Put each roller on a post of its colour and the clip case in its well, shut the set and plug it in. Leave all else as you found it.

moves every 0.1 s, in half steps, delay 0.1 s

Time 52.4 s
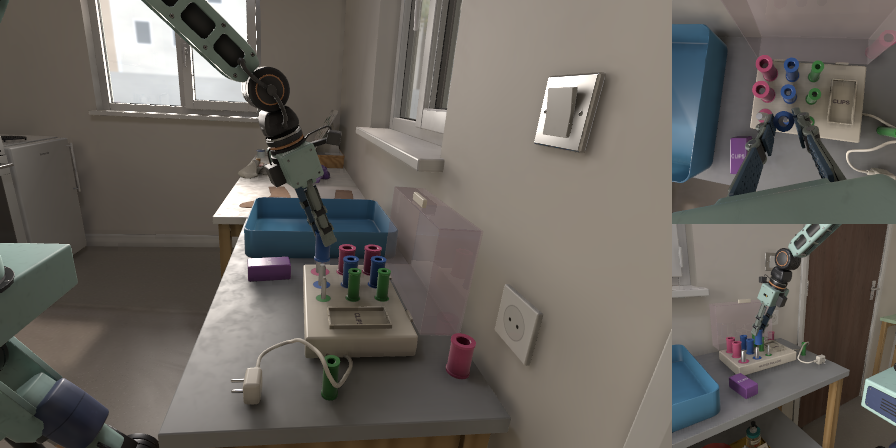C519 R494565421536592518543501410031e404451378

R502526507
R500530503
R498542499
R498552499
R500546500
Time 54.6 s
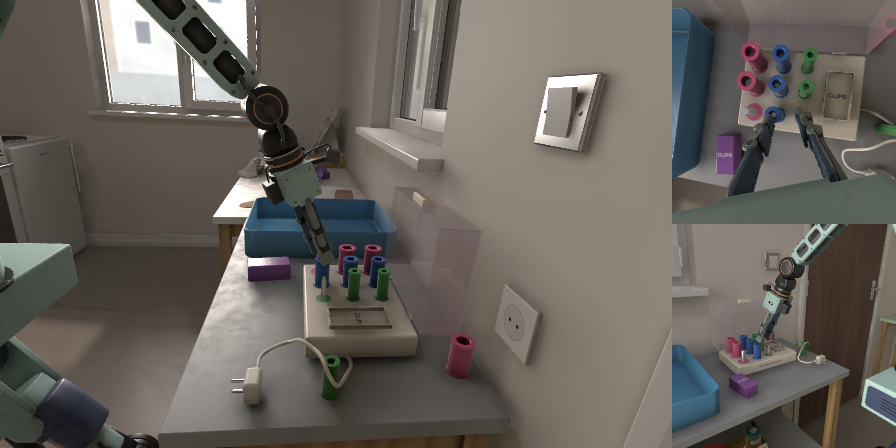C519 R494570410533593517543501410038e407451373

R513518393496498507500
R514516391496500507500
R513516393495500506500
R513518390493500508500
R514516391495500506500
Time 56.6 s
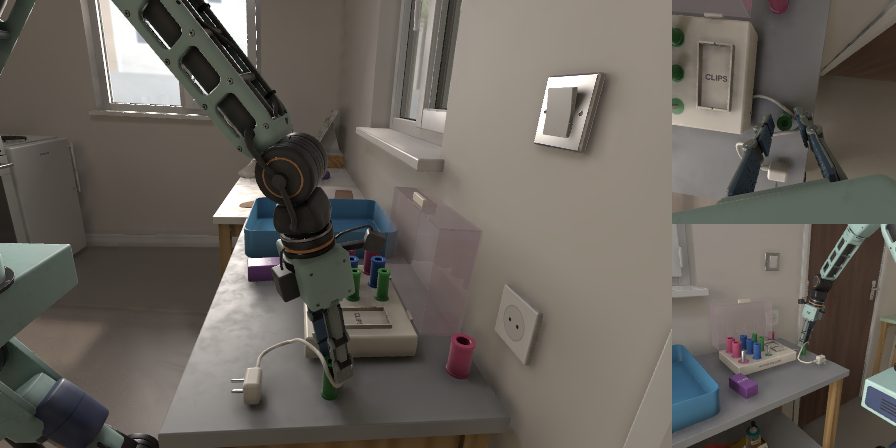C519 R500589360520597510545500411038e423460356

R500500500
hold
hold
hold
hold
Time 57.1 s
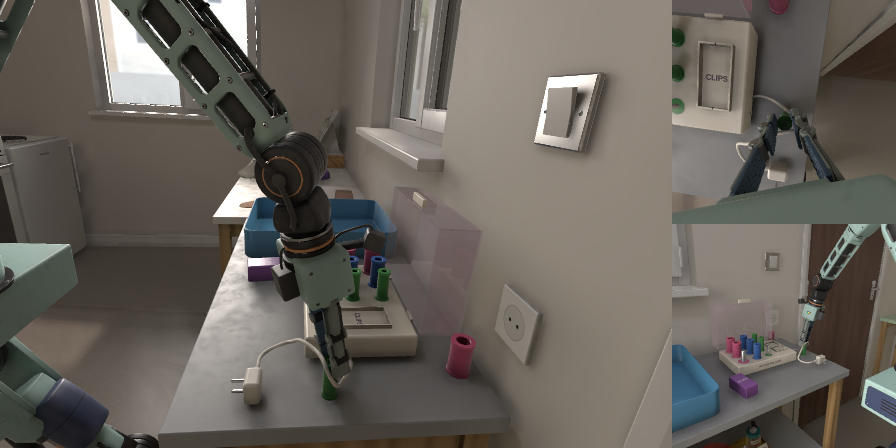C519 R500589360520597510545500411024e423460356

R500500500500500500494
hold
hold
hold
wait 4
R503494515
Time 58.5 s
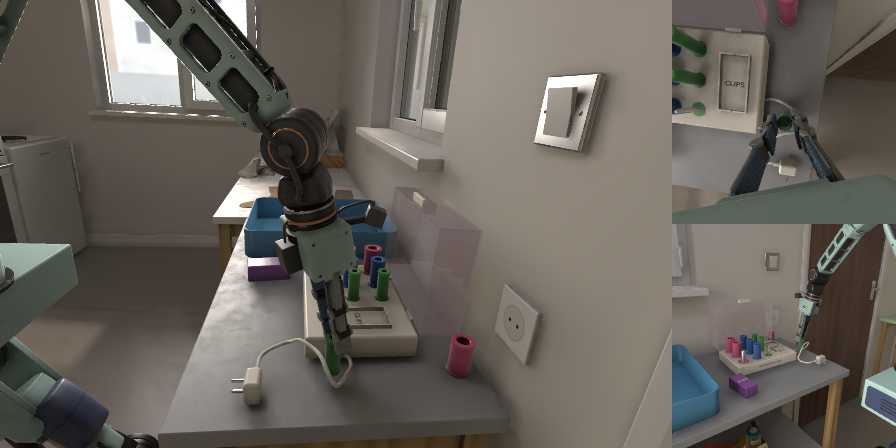C519 R501578367521597510543500410024e417456361

R493452591
R492458596500504500500
R492462596502506501500
R492462598502506501500
R492464596
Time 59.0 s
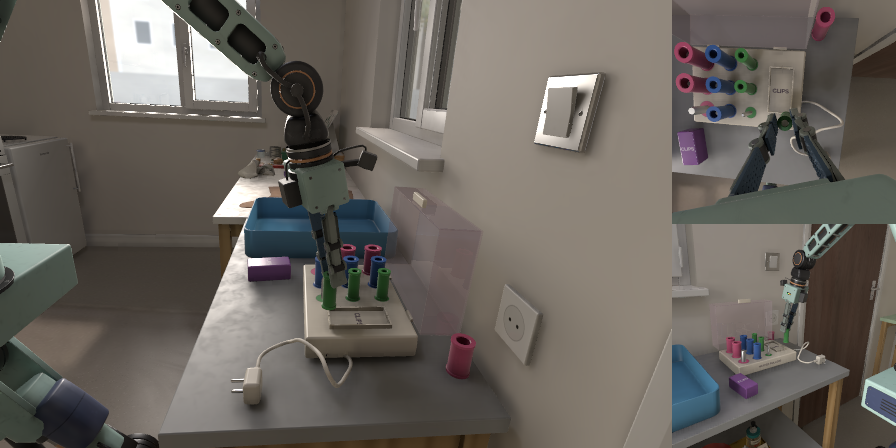C519 R499566392521597509538500408024e410453372

R493468589500504500500
R495488564
R497508540502504501500
R500512516
R499504504
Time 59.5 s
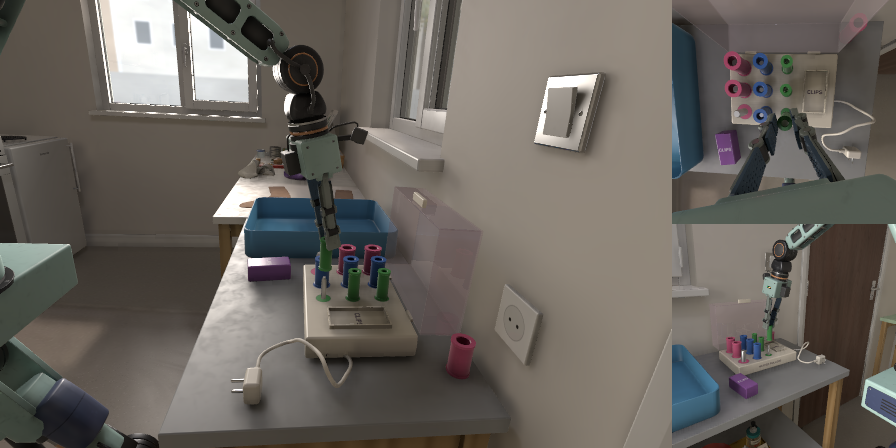C519 R497562409521598508535500406024e410454377

hold
hold
hold
hold
R500510497497500497500
R498520496
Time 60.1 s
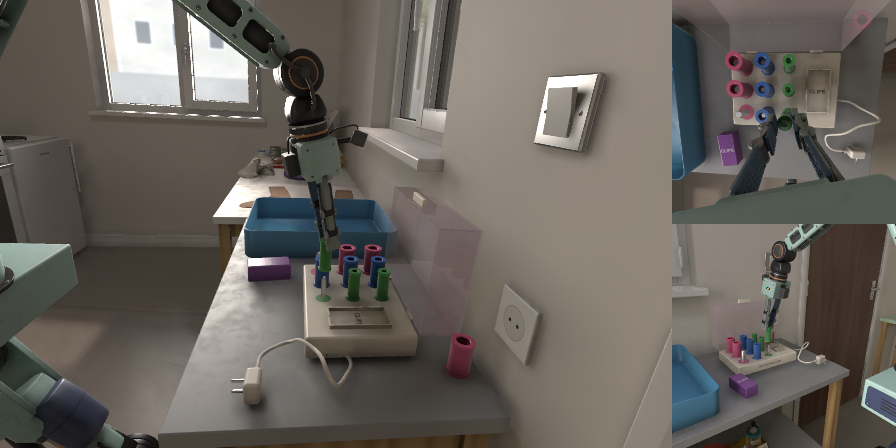C519 R497562409521597508535500406024e410454378

R496528499
R498532499498500499500
R500542500
R498552499
R501546498
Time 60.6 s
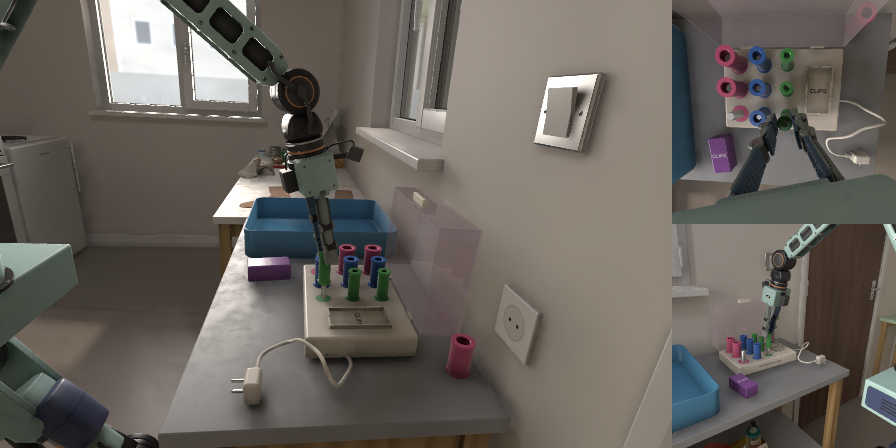C519 R497572409522597507535498406024e413456379

R500532500
R498516499
hold
hold
R500502497500500500510
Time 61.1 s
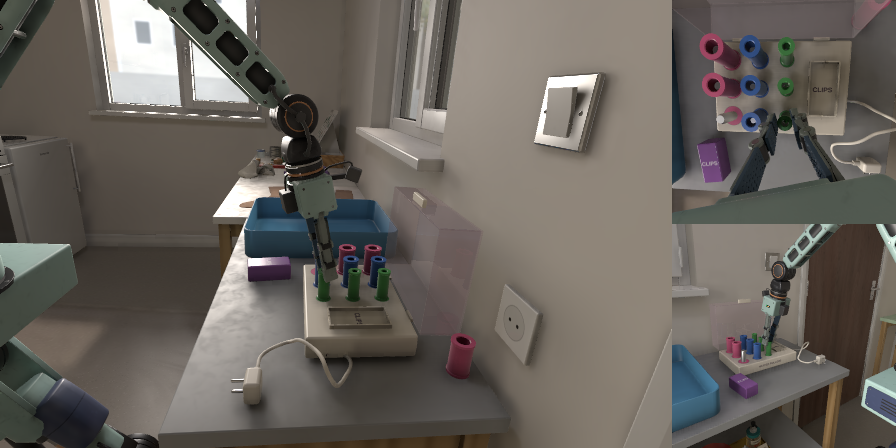C519 R497577409523597507535498406024e415457380

hold
hold
hold
R500486503
R497466500500496500500
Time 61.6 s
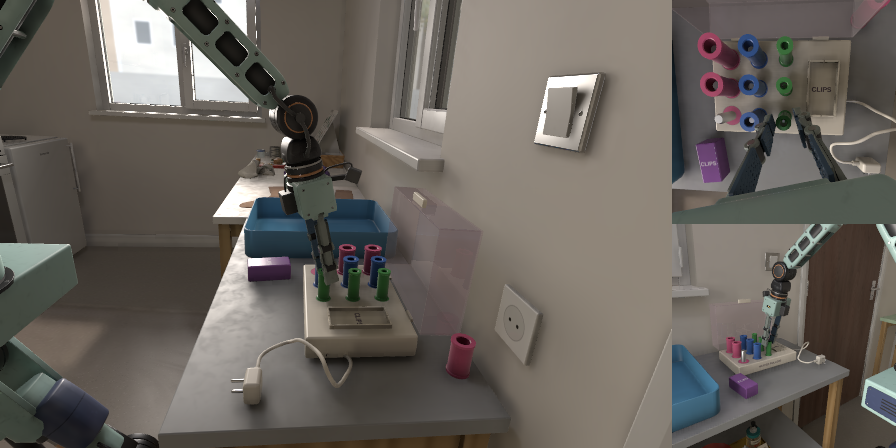C519 R497578409523597507535498406034e415457380

R495442490501490498514
R497424476504482495500
R502432452504476495500
R513464424505474497500
R530494410505474497500
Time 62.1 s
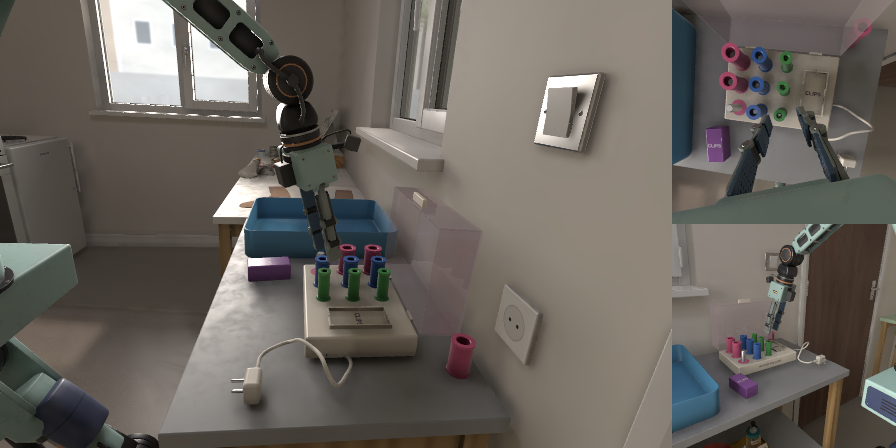C519 R496562401524596512549499413048e407451370

R550504411505472494500
R568506427505474494500
R582508436504478495500
R589508445504480495500e571544469
R593506453504482495500
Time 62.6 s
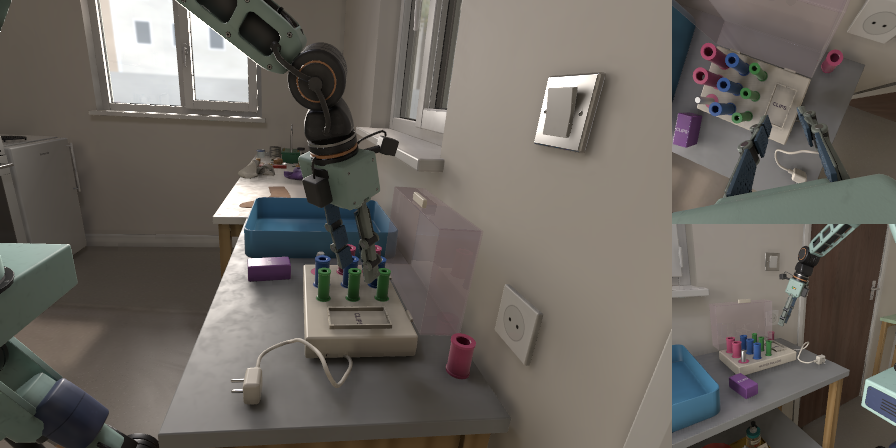C519 R513563380523595523568501426048e421459358

R595504457504482495500
R596504459504480495500
R596508461504480493500
R597516464504478493500
R582536475505478494500
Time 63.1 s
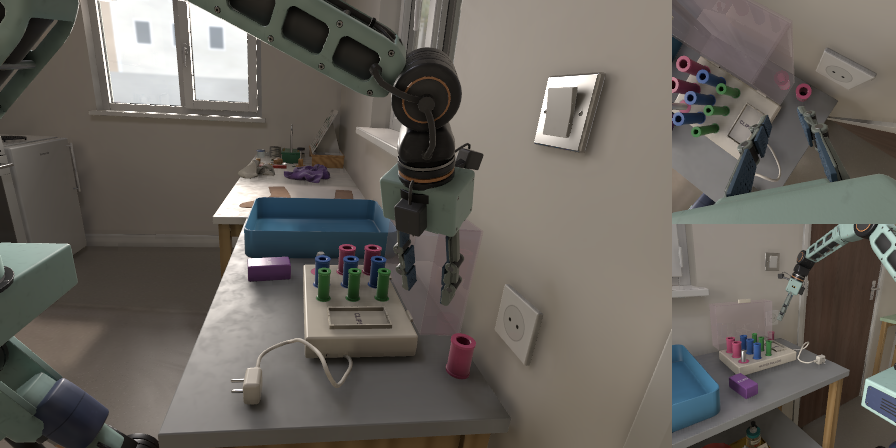C519 R539565369520593530581501441048e442481350

R556564493507478492500
R533572505504482493500
R516562509502486494500
R506536508501492496500
R503514503
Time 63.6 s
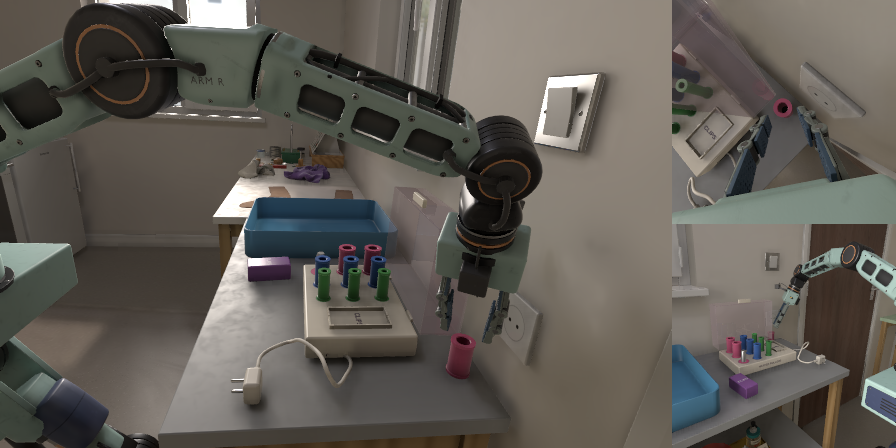C519 R549581369517591537590501457048e452499347

hold
hold
hold
R501518508
R503538515
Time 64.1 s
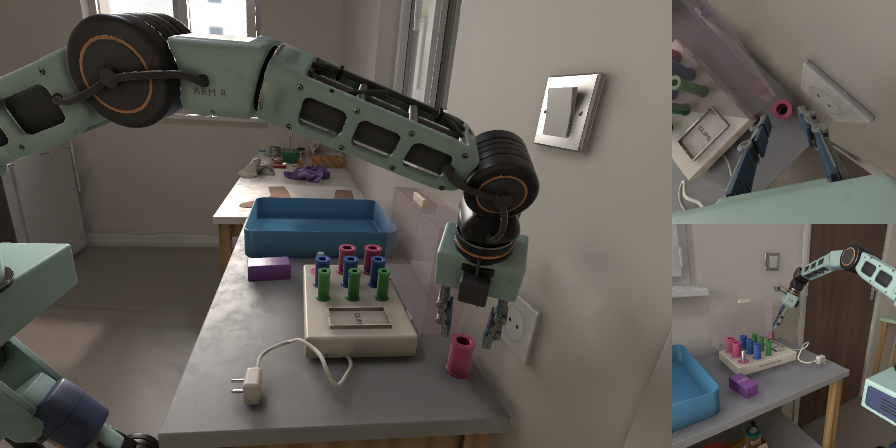C519 R550582369518591537590500457048e452499347

R504548517
R505540510
R502526504
hold
hold
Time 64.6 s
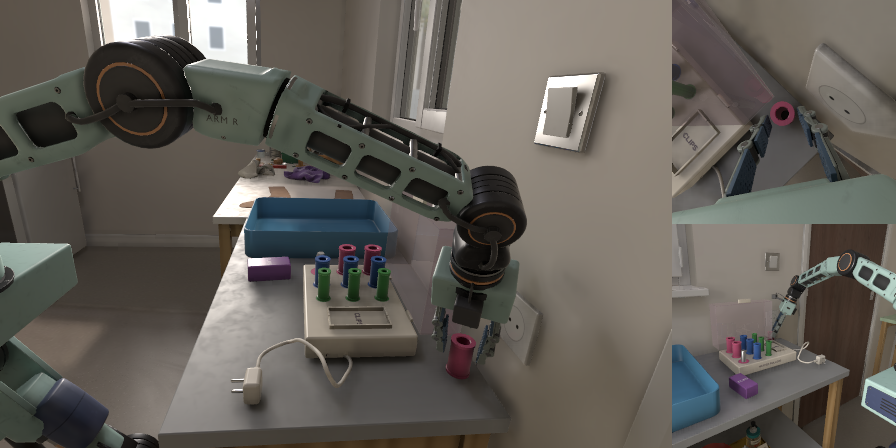C519 R551591372517591537590500457048e454503348

R500500500500502500485
R500500500
R500500500500500500500
hold
hold
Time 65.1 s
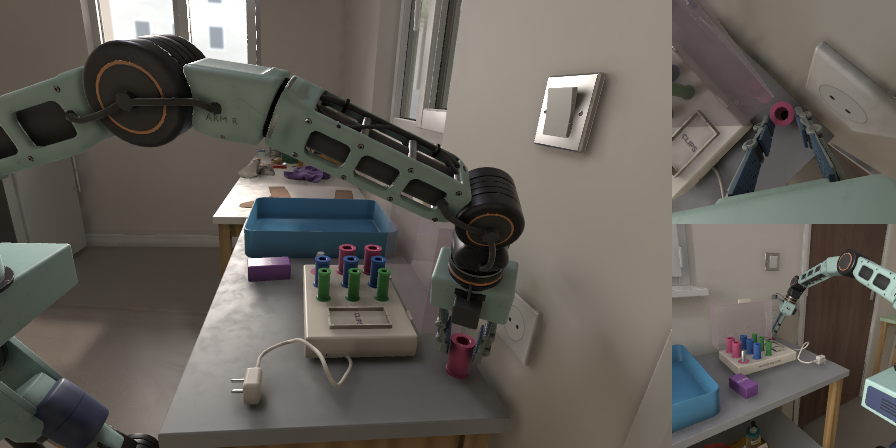C519 R551592372518591537590500456037e454503348

R500498500500500500495
hold
hold
hold
R494478495
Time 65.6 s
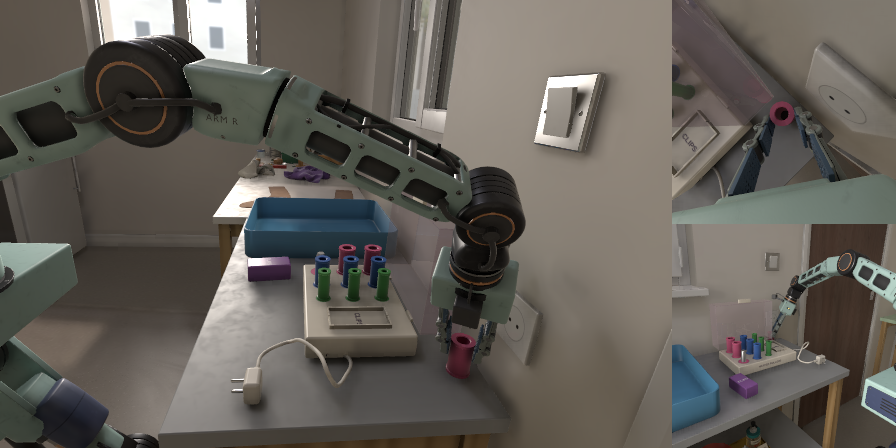C519 R551591372518591537590500457036e454503348

R485454490
R458436488
R430434493499500504500
R413438507498500506500
R410446522499500507500
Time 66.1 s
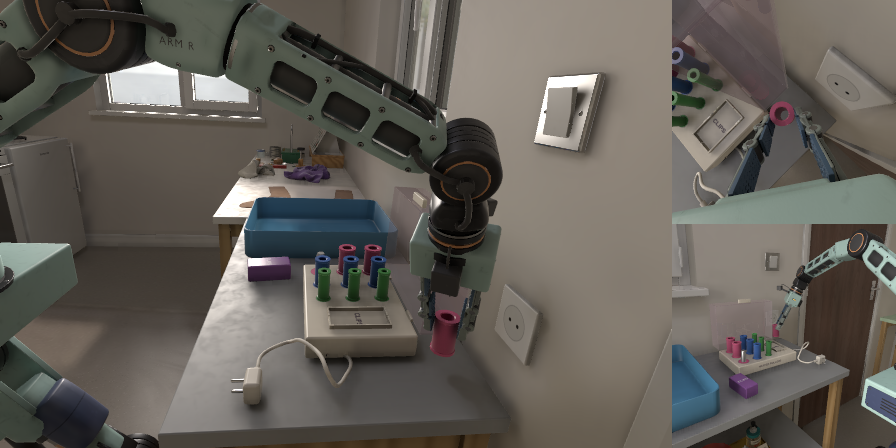C519 R537576370517592536590501456036e443482345

R411450542499500507500
R418454556499500507500
R425460572498502506500
R435464582499502504500
R440468591499502504500
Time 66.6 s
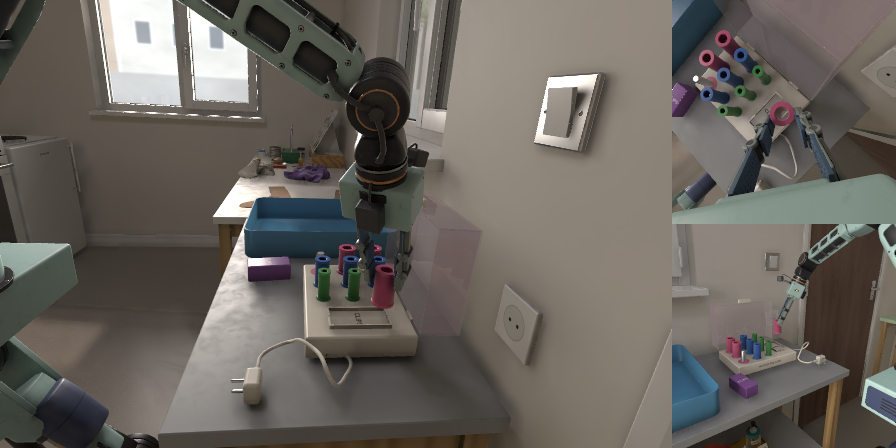C519 R516564386515593535588503454036e426463353

R445472595500504503500
R451480597500504500500
R451484600501504498500
R454492600501506498500
R457498600501506498500
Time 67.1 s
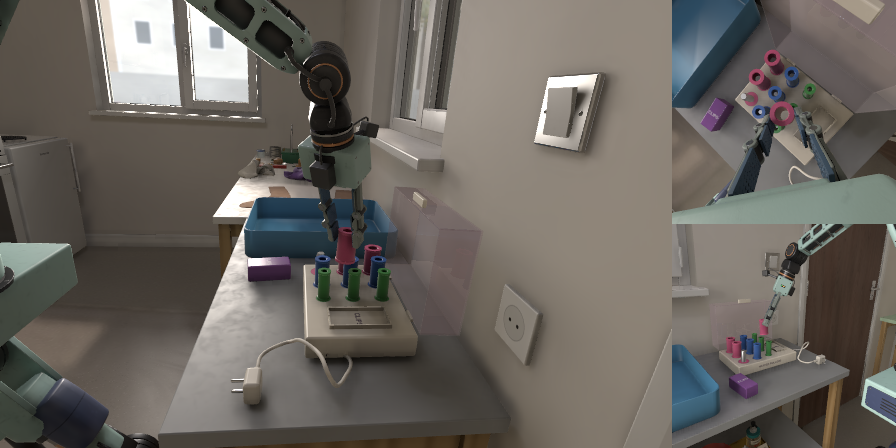C519 R502559412517593534586503449036e416455364

R456508597501506496500
R459514594502506494500
R468520570503506497500
R479522546501504498500
R490514523501502498500
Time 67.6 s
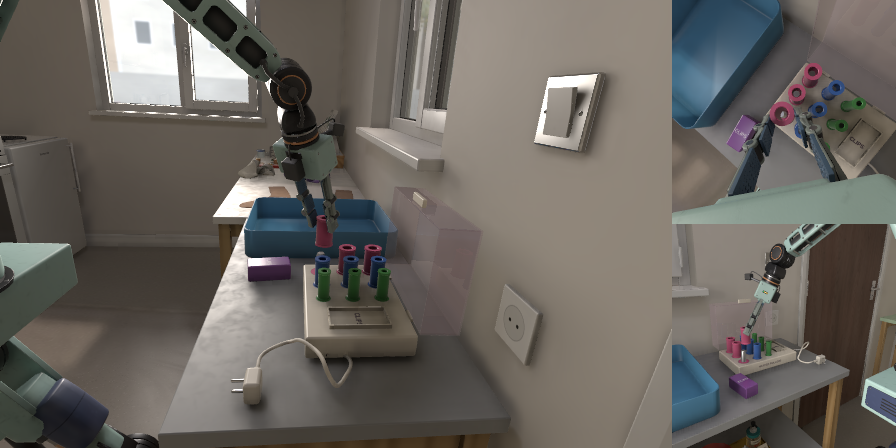C519 R493563434522592534583500445036e412454373

hold
hold
hold
R497514500
R497526500
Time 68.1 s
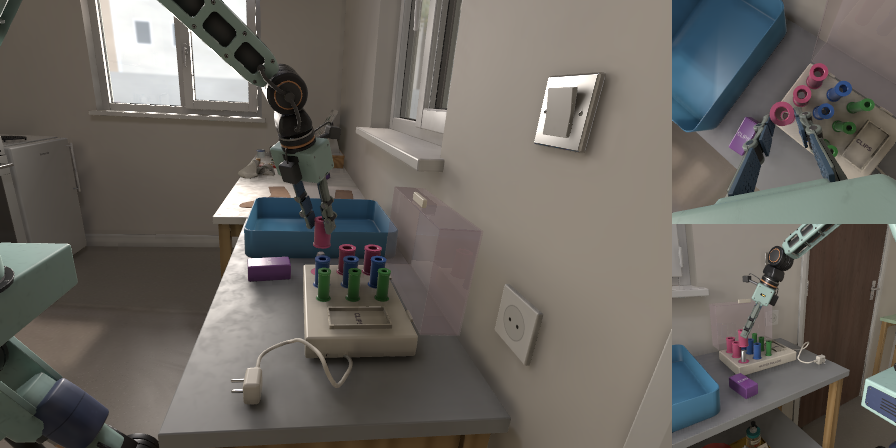C519 R492565435523591534583500445036e413454373

R499532502
R500532500
R500542500
R498552499
R498546499
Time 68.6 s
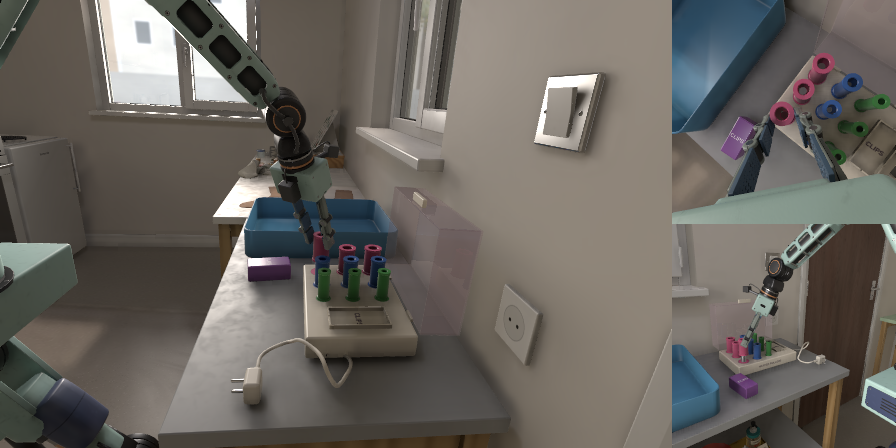C519 R492576435522591534583500445036e418458374

R500532500
R500514500
hold
hold
hold
R500500500500500500510
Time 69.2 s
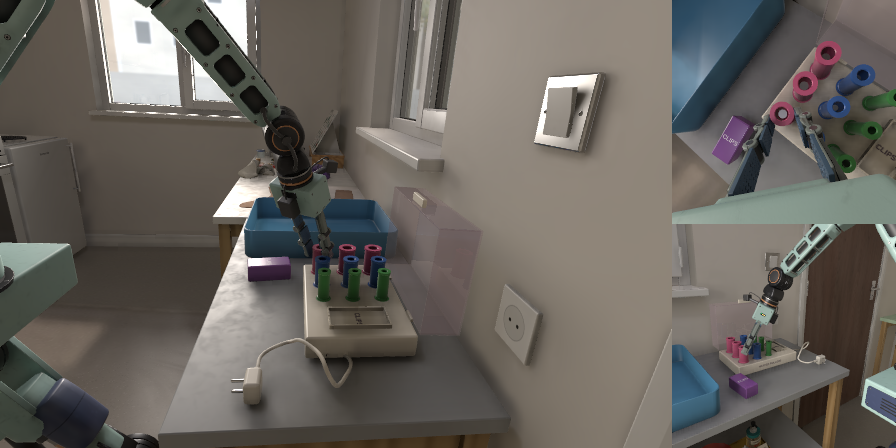C519 R492580435523591534583500445036e421459374

hold
hold
hold
R500496500500502500500
R498480496500504500500
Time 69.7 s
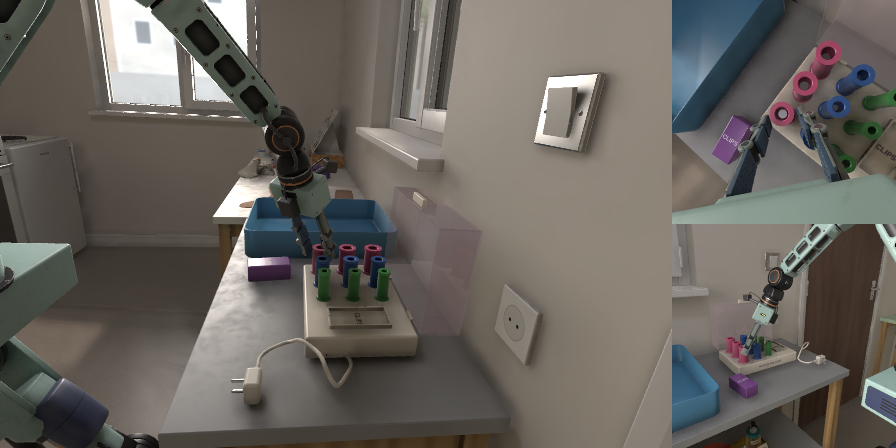C519 R492580435523591534583500445047e420459374

R492460493499510502519
R477452499497524503500
R461458509496540505500
R442490524496546505500
R431524538496546505500
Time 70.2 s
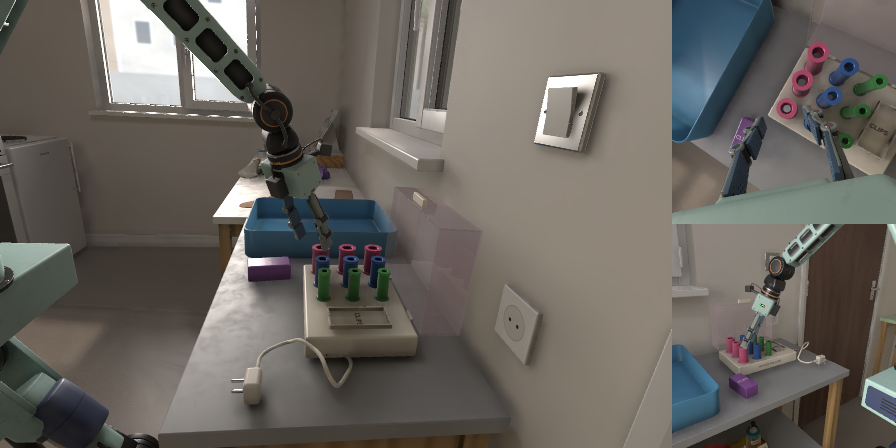C519 R486570435528592527568501427066e406452381

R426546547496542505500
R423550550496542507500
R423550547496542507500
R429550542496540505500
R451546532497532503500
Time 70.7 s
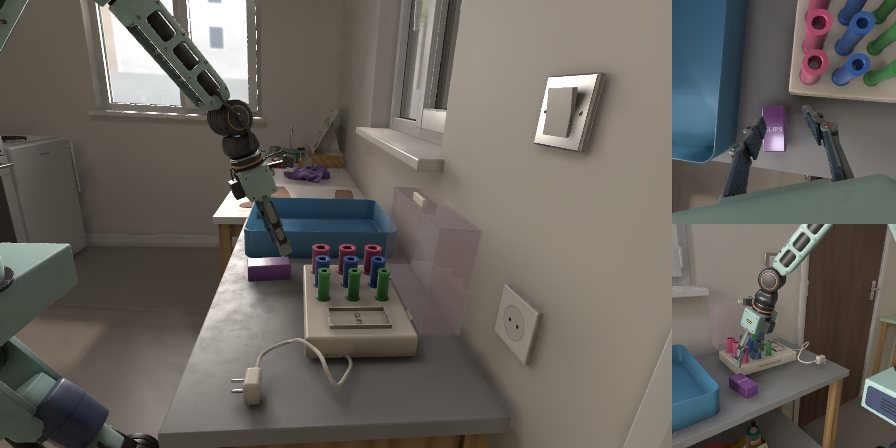C519 R466582447532594512535500406066e393456403

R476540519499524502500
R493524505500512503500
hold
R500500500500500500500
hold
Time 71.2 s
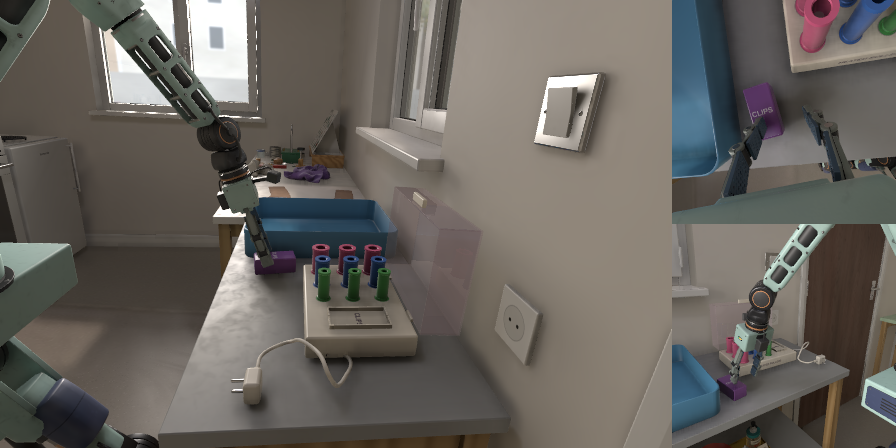C519 R462588451532594507520500402066e392459409

hold
R494496510501498498497
R483494523501498496500
R474494533502496491500
R470496541502494491500
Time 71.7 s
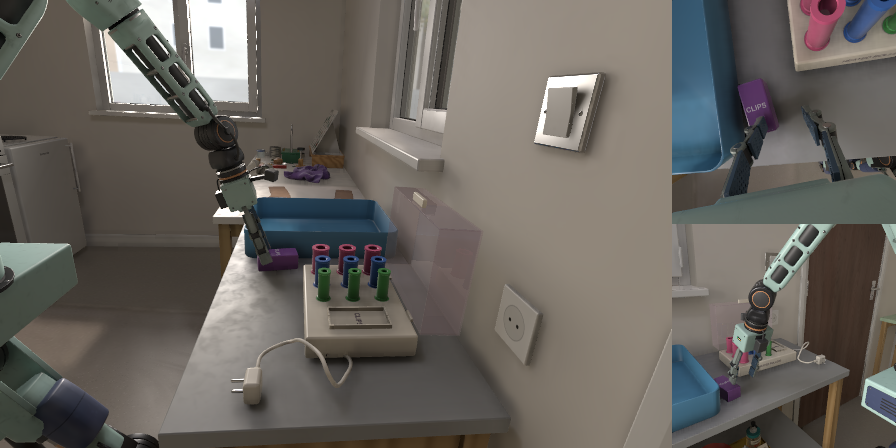C519 R459588454534594507521500402063e387459411

R474498536502496491500
R483502525502498494500
R491502513
hold
R500500500500498500500
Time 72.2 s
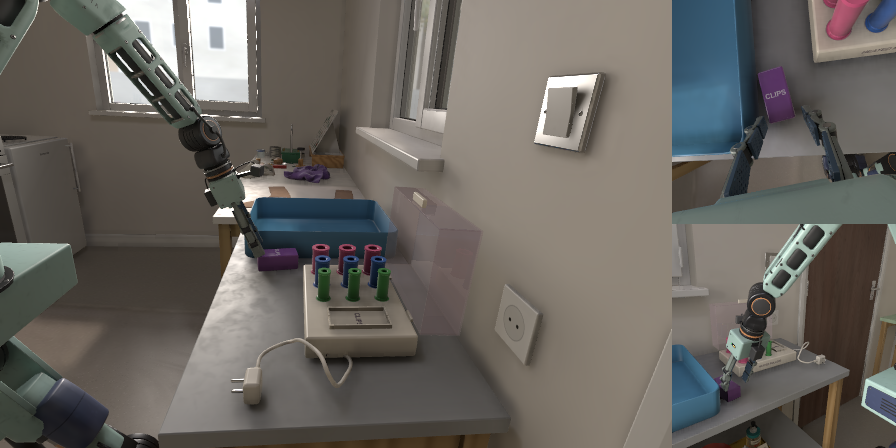C519 R454587461539591510524501403063e382460414

hold
hold
R506512502
R510524503498502499500
R513530503
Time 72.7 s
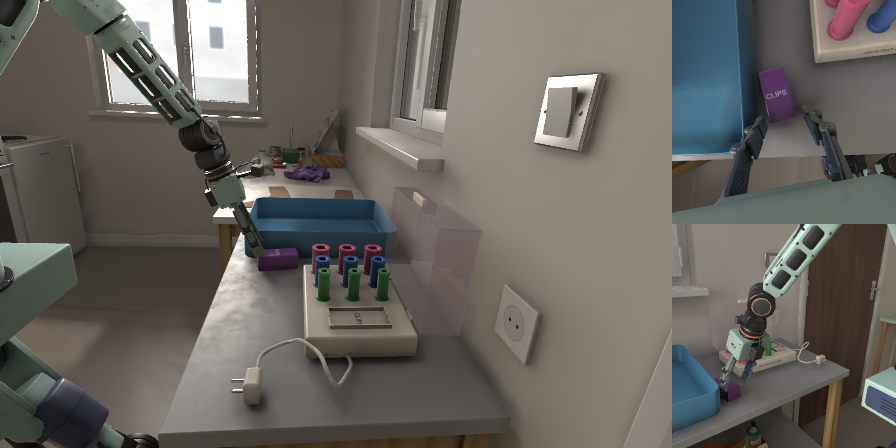C519 R455589461539591510525500403063e383462416

R512530505
R513526503
R509524502
R504514501
hold
